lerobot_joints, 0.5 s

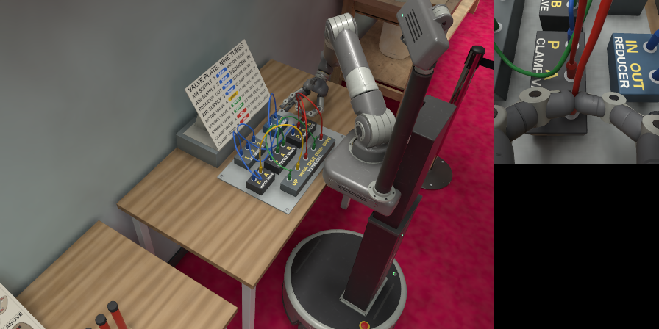R joints 36 59 -17 90 13 99 -107, 456 -230 935, -1 76 -65, 100 1 0, 0, tips 0 -13 159, 30 95 176, 0 7 161, -30 94 177. Torso joints 860. Base. Camera -273 1207 2344, 39 -54 -74, -81 -59 0
{"j1.pos": 35.7, "j2.pos": 58.6, "j3.pos": -16.6, "j4.pos": 89.9, "j5.pos": 12.7, "j6.pos": 99.0, "j7.pos": -106.7, "grip.pos": 0, "thumb_x.pos": 0.0, "thumb_y.pos": -13.2, "thumb_z.pos": 158.9, "index_x.pos": 30.3, "index_y.pos": 94.6, "index_z.pos": 176.5, "middle_x.pos": 0.0, "middle_y.pos": 7.3, "middle_z.pos": 160.9, "ring_x.pos": -30.3, "ring_y.pos": 93.8, "ring_z.pos": 176.6, "t1.pos": 860.4, "forward.pos": 0.0, "left.pos": 0.0, "turn_left.pos": 0.0}

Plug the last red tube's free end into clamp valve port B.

{"j1.pos": 36.0, "j2.pos": 59.4, "j3.pos": -16.5, "j4.pos": 89.2, "j5.pos": 12.8, "j6.pos": 98.7, "j7.pos": -106.9, "grip.pos": 0, "thumb_x.pos": 0.0, "thumb_y.pos": 5.2, "thumb_z.pos": 146.5, "index_x.pos": 30.3, "index_y.pos": 94.5, "index_z.pos": 176.5, "middle_x.pos": 0.0, "middle_y.pos": -21.7, "middle_z.pos": 139.0, "ring_x.pos": -30.3, "ring_y.pos": 94.1, "ring_z.pos": 176.5, "t1.pos": 860.0, "forward.pos": 0.0, "left.pos": 0.0, "turn_left.pos": 0.0}
